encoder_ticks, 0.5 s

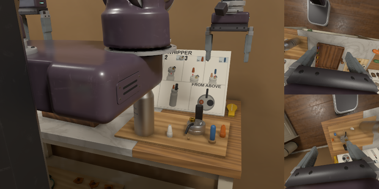R joints 20 18 20 107 0 34 -20, 398 -309 317, 0 0 -100, 0 100 0, 94. L joints 28 -1 12 133 0 35 -28, 281 306 373, 0 0 -100, 0 100 0, 94. Torso joints 868. Base. Camera -330 -367 447, 86 39 -33, 41 -91 -2
2275,2257,2278,3266,2047,2439,1822,94,2364,2040,2184,3567,2048,2450,1732,94,868,0,0,2048

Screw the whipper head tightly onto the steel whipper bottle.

2281,2259,2278,3264,2051,2439,1813,94,2356,2035,2183,3571,2045,2450,1742,94,868,6,83,2084
